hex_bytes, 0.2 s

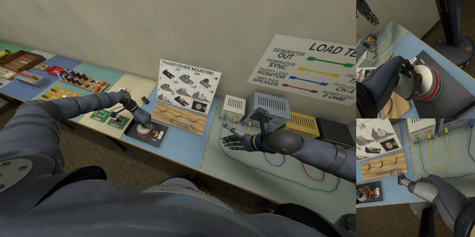R 196 506 193, -81 58 -1, 49 70 52, 30, tips 86 61 87, 21 106 124, 4 107 125, -13 107 121, -29 103 103. L -212 667 364, -1 100 -1, -85 -1 53, 8, tips 18 -31 107, 18 -63 108, 7 -44 73, -10 -41 64, -22 -40 58. Base. Head 10 57. Camera 734, 0 84 54, 100 0 0

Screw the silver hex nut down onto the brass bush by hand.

800800800800800800AF68008008008008008008008008008008008008008008007F681080882380629AEB180080080080080080080080280F800803810800800800800800800800800
